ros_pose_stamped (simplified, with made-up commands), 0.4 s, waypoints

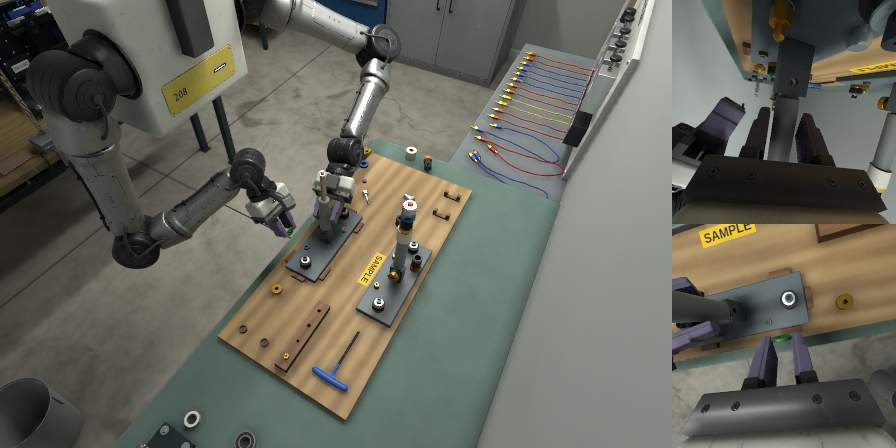R 327 -78 114, 46 -3 -89, -6 -100 0, 21. L 392 6 114, 18 -87 -46, 98 20 1, 34. Base. Camera 754 -534 865, -33 54 -77, 86 51 -1
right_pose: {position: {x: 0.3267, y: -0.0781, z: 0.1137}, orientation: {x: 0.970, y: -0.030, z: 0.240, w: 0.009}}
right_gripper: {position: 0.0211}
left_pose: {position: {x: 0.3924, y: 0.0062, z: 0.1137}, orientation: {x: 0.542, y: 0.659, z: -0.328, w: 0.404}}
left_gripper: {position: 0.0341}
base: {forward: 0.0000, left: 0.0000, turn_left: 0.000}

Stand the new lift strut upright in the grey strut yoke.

right_pose: {position: {x: 0.3268, y: -0.0783, z: 0.1140}, orientation: {x: 0.970, y: -0.030, z: 0.240, w: 0.009}}
right_gripper: {position: 0.0100}
left_pose: {position: {x: 0.3915, y: 0.0090, z: 0.1134}, orientation: {x: 0.544, y: 0.655, z: -0.333, w: 0.405}}
left_gripper: {position: 0.0384}
base: {forward: 0.0000, left: 0.0002, turn_left: 0.000}
